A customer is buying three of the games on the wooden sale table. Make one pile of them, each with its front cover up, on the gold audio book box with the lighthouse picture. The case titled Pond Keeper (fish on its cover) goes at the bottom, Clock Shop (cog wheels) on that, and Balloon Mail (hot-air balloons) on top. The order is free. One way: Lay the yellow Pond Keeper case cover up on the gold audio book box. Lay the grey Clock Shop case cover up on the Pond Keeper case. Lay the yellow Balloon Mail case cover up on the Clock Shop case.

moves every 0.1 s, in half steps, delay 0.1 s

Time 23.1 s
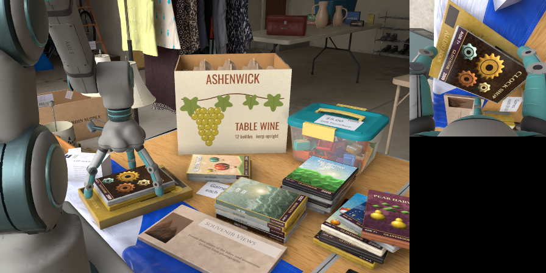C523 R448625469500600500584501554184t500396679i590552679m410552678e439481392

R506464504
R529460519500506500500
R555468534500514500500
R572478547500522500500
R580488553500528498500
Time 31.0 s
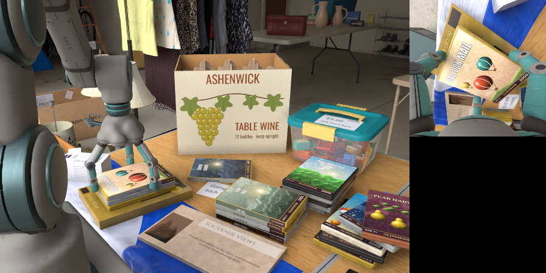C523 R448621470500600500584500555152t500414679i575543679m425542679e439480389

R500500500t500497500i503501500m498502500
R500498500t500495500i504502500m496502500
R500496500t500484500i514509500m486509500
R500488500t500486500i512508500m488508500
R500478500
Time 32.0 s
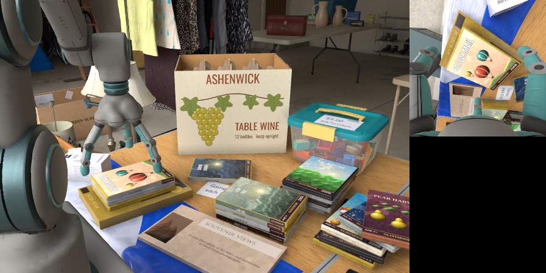C523 R448606470500600501584500555184t500397679i590552679m410552679e440475382

R500422500
R500442500
R500460500
R500480500
hold
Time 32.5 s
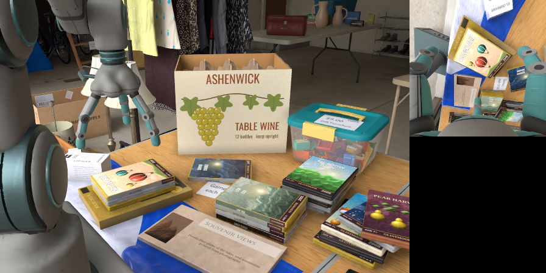C523 R448589470500600500584500555184t500397679i590552679m410552679e441471374

hold
hold
hold
hold
hold
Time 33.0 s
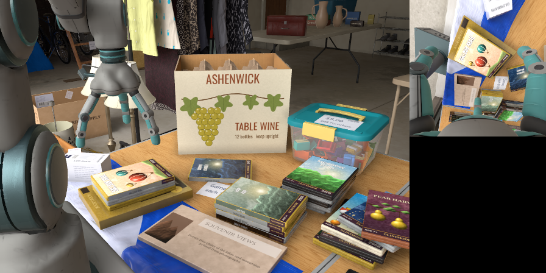C523 R448589470500600500584500555184t500397679i590552679m410552679e441471374

hold
hold
hold
hold
hold
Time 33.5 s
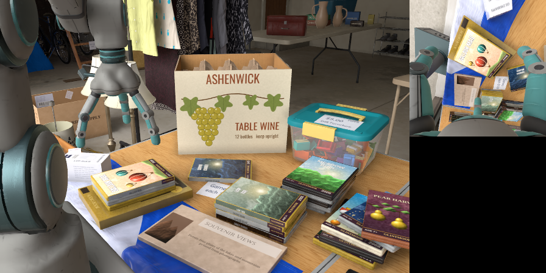C523 R448589470500600500584500555184t500397679i590552679m410552679e441471374

done
